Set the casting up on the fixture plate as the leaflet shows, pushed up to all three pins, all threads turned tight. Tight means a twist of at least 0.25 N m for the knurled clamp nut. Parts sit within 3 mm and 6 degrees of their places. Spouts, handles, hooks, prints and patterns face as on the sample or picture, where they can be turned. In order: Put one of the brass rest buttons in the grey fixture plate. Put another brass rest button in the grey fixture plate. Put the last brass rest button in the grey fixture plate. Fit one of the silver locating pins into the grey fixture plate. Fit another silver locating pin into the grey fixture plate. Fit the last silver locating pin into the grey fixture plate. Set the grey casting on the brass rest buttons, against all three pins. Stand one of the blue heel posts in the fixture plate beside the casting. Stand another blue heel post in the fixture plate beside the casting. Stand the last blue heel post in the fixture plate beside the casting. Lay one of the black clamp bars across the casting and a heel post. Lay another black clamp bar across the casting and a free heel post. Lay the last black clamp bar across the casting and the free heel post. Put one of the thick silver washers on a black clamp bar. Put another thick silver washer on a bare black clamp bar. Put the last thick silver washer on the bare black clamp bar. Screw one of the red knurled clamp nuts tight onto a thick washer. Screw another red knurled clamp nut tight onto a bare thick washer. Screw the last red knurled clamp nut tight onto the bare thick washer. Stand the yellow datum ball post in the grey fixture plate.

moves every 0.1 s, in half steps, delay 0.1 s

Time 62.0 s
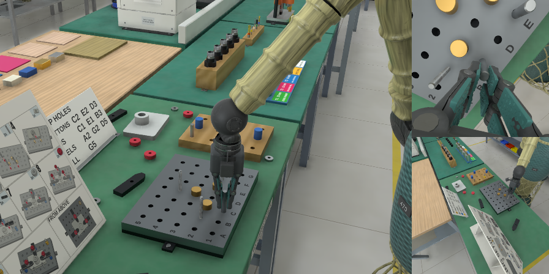C529 R521678504499600500600501496012e602533525

R502514500
R502516500
R502516500
R502516500
R502516500
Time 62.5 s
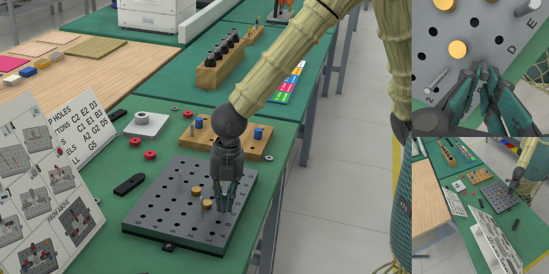C529 R521680504499600500600501496012e600534524

R502516500
R502516498
R502516498
hold
R500514500
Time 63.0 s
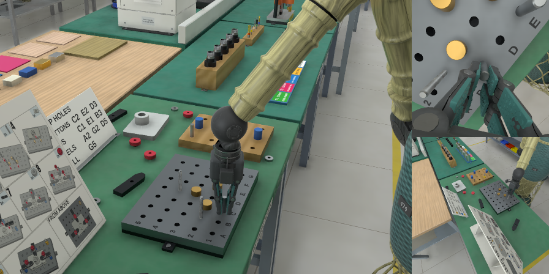C529 R521682503499600500600501496012e599535524

hold
hold
R502518500
R502522500
hold
hold
